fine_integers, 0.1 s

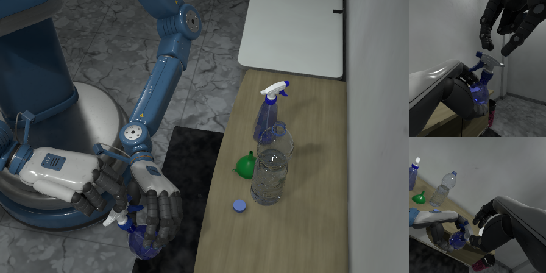R 692 -43 268, 34 26 -90, 65 63 43, 33, tips 22 40 176, 33 94 178, 9 94 178, -14 57 89, -31 57 80. L 741 -4 127, 63 -59 -50, -74 -27 -62, 66, tips 20 -22 177, 30 -107 178, 6 -111 179, -18 -106 173, -39 -106 155. Camera 1228 -154 1151, -51 35 -79, 57 82 0
69219,-4337,26831,11247,26379,5587,3311,2151,3952,17603,3345,9383,17751,911,9405,17779,-1382,5740,8898,-3106,5657,7978,74112,-425,12661,-19387,18828,-15610,6585,2020,-2202,17655,3012,-10744,17848,562,-11090,17857,-1757,-10581,17286,-3869,-10560,15508

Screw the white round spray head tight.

69196,-4400,26919,7231,27419,5267,3351,2145,3914,17595,3340,9407,17753,911,9383,17738,-1383,5701,9314,-2997,5642,8174,74089,-436,12705,-19368,18837,-15616,5110,2053,-6235,16665,2913,-8661,17433,637,-9763,17535,-1689,-9960,17187,-3877,-10620,15508
